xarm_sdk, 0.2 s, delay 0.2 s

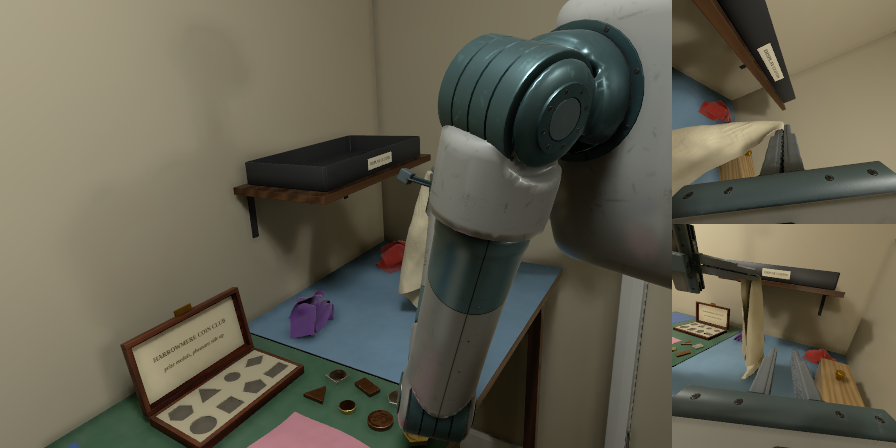R 528 -289 229, 75 63 -21, 65 -76 0, 26. L 583 -97 357, 83 -56 -4, -10 -22 97, 2. Base. Camera -258 605 589, 85 -44 -30, -48 -87 -8
right.set_servo_cartesian([528.0, -288.8, 228.6, -178.8, -78.0, 39.2])
right.set_gripper_position(172)
left.set_servo_cartesian([583.1, -97.4, 356.7, 92.3, -13.5, 55.7])
left.set_gripper_position(15)
base.move(0.0, 0.0, 0.0)

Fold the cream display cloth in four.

right.set_servo_cartesian([520.5, -283.0, 195.2, -178.2, -80.1, 41.0])
left.set_servo_cartesian([578.3, -76.8, 399.5, 91.7, 2.6, 55.6])
left.set_gripper_position(36)
base.move(0.1, 0.0, 0.0)
